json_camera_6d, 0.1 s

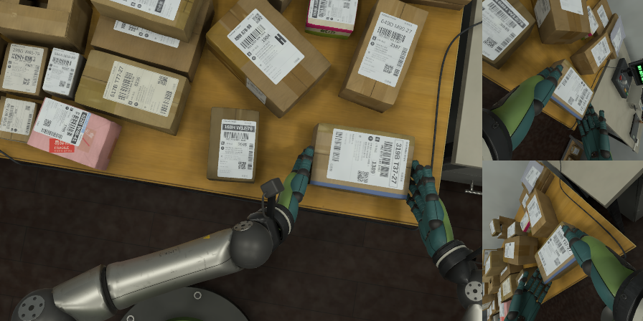R 266 61 927, -87 -41 27, 48 -58 66, 29, tips 56 104 75, 27 143 97, 7 153 102, -17 145 98, -40 123 85. L 176 47 925, 96 -5 28, 24 62 -75, 29, tips 55 -104 74, 26 -143 97, 7 -153 102, -17 -144 98, -40 -123 85. Camera 1048, 0 -8 -100
{"right": {"position": [0.266, 0.061, 0.927], "rotation": [0.114, -0.704, -0.701, 0.477, -0.580, 0.660], "gripper": 0.029, "thumb": [0.056, 0.104, 0.075], "index": [0.027, 0.143, 0.097], "middle": [0.007, 0.153, 0.102], "ring": [-0.017, 0.145, 0.098], "little": [-0.040, 0.123, 0.085]}, "left": {"position": [0.176, 0.047, 0.925], "rotation": [0.137, -0.786, -0.604, 0.244, 0.617, -0.748], "gripper": 0.029, "thumb": [0.055, -0.104, 0.074], "index": [0.026, -0.143, 0.097], "middle": [0.007, -0.153, 0.102], "ring": [-0.017, -0.144, 0.098], "little": [-0.040, -0.123, 0.085]}}

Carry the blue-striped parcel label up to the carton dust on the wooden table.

{"right": {"position": [0.259, 0.062, 0.928], "rotation": [0.118, -0.708, -0.697, 0.433, -0.595, 0.677], "gripper": 0.014, "thumb": [0.056, 0.104, 0.075], "index": [0.026, 0.142, 0.099], "middle": [0.004, 0.142, 0.113], "ring": [-0.019, 0.144, 0.100], "little": [-0.040, 0.123, 0.085]}, "left": {"position": [0.179, 0.051, 0.924], "rotation": [0.134, -0.789, -0.599, 0.201, 0.614, -0.763], "gripper": 0.015, "thumb": [0.055, -0.104, 0.074], "index": [0.025, -0.141, 0.099], "middle": [0.004, -0.142, 0.113], "ring": [-0.018, -0.143, 0.099], "little": [-0.040, -0.123, 0.085]}}
